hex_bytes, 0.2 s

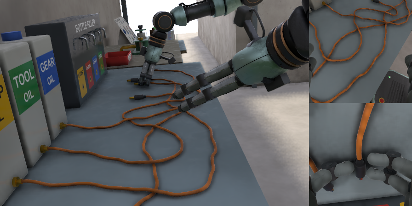R -69 298 1090, -39 92 -5, -5 -7 -100, 16, tips 0 -17 130, 12 17 129, -12 15 131. L 93 159 509, -46 53 72, 84 0 54, 126, tips 0 75 145, 12 -74 147, -12 -74 147. Base. Camera 301, -3 32 95, 100 10 0

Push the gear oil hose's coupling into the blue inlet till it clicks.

800800800800800800EC480080C8008007F27FE8007DD800800800800800800800000800800800800800800800800800800800800
